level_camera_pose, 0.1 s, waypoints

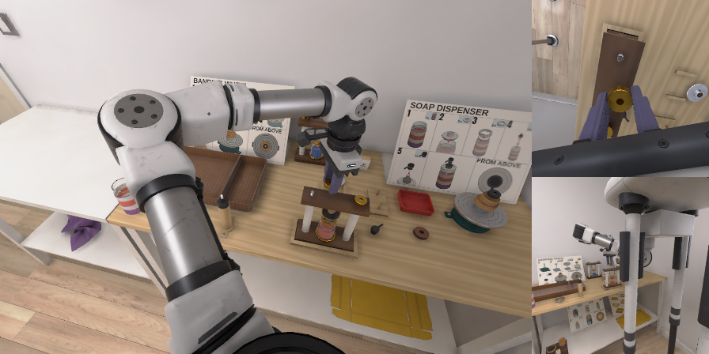R 162 441 433, 0 100 -1, -21 1 98, 28. Base. Head 13 44. Camera 661, 0 69 72, 100 0 0
R541610358500600499479501598028 B500500500 E500500

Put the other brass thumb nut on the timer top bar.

R534611359500600499479501598000
